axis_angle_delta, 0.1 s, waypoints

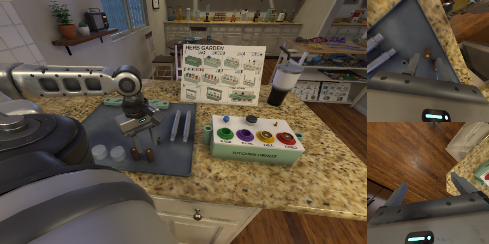R 380 -319 340, 0 0 -100, 0 100 0, 110. L 226 361 86, -1 -10 -99, -100 10 0, 42. Base. Head 46 40. Camera 99 61 435, 53 55 -64, 72 -69 0

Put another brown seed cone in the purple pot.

right position: 0.0 0.0 0.0
left position: 0.1 -0.1 -2.2; rotation: 0.81 0.20 0.55 0.5
base: 0.0 0.0 0.0
head: -0.2 -0.2
